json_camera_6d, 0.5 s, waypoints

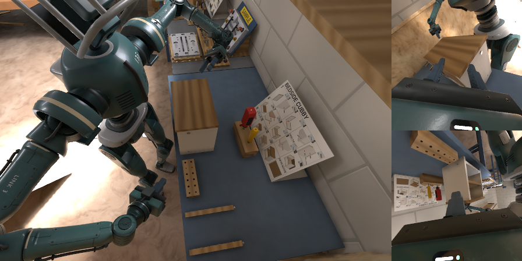R -123 193 675, 36 -39 85, -92 -30 25, 0. L 48 -302 892, -52 83 -18, -53 -15 84, 55. Base. Camera 1712, 1 -53 -85
{"right": {"position": [-0.123, 0.193, 0.675], "rotation": [-0.153, 0.872, 0.466, -0.921, -0.296, 0.252], "gripper": 0.000}, "left": {"position": [0.048, -0.302, 0.892], "rotation": [-0.670, -0.532, -0.518, -0.529, -0.147, 0.836], "gripper": 0.055}, "base": [0.000, 0.000, 0.000]}

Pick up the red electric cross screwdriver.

{"right": {"position": [-0.123, 0.193, 0.675], "rotation": [-0.153, 0.872, 0.466, -0.921, -0.296, 0.252], "gripper": 0.000}, "left": {"position": [0.118, -0.284, 0.865], "rotation": [-0.788, -0.603, -0.123, 0.034, -0.242, 0.970], "gripper": 0.055}, "base": [0.000, 0.000, 0.000]}
